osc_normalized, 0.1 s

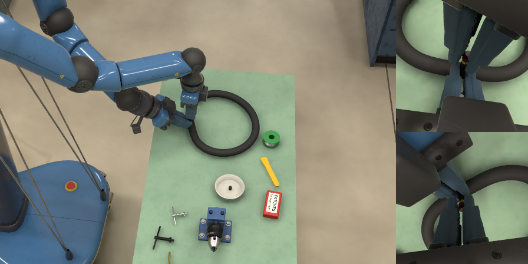R 568 32 71, 0 0 -100, 8 100 0, 9. L 552 27 32, 73 22 -64, 29 -96 0, 8. Base. Camera 702 -1270 1599, -5 63 -78, 99 11 2

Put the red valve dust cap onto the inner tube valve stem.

[0.000, 0.000, 0.000, -0.002, 0.006, -0.329, 0.85, 0.000, 0.000, 0.000, 0.000, 0.000, 0.000, 1.00, 0.000, 0.000, 0.000]
